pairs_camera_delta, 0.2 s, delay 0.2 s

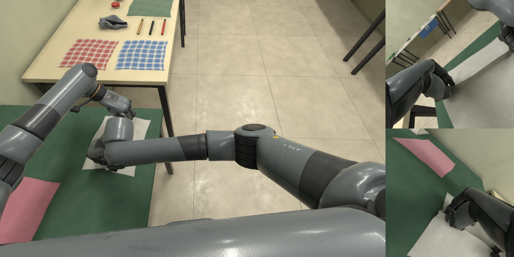R -303 118 660, 1 52 85, -100 -7 6, 0, tips 18 44 121, 24 57 125, 6 52 123, -14 42 56. L -276 -37 752, 0 52 85, -100 -7 4, 0, tips 17 -43 122, 24 -56 124, 6 -53 123, -14 -43 57. Base. Head -6 58. Camera 660, 0 -53 -85

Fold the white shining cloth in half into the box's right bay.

R: position x=+0 y=-21 z=-33 thumb thumb_x=+2 thumb_y=+17 thumb_z=-8 index index_x=-1 index_y=-15 index_z=-6 middle middle_x=+0 middle_y=-9 middle_z=-5 ring ring_x=+0 ring_y=+0 ring_z=+0 | L: position x=+0 y=-20 z=-33 rotation rx=+0.1 ry=+0.2 rz=+0.5 thumb thumb_x=+3 thumb_y=-20 thumb_z=-9 index index_x=-1 index_y=+12 index_z=-5 middle middle_x=+0 middle_y=+9 middle_z=-5 ring ring_x=+0 ring_y=+0 ring_z=+0 | base forward=+0 left=+0 turn_left=+0.0 | head pan=+0.2 tilt=+0.0
